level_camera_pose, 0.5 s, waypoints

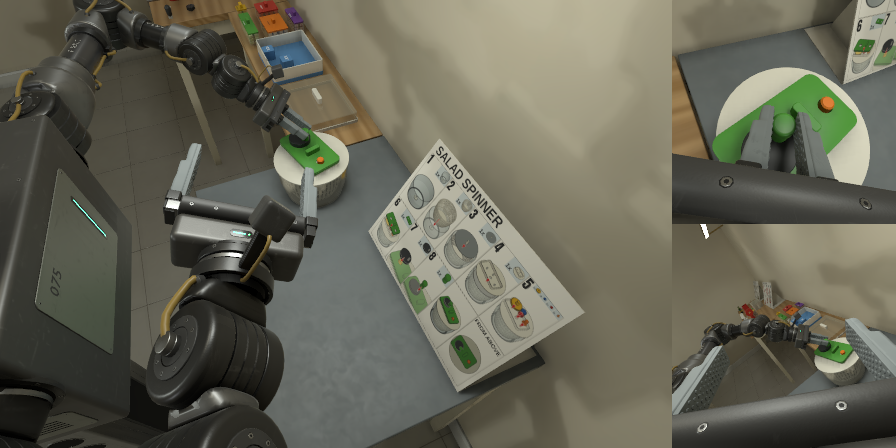R -95 299 290, -2 7 100, 95 31 0, 110. L -91 640 753, 77 61 -18, -23 0 -97, 20. Camera 818, -1 81 59, 100 2 0
R476575322498507600595531500110 L477660438577561482477500403020

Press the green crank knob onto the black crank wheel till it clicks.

L477659438577561482477500403036
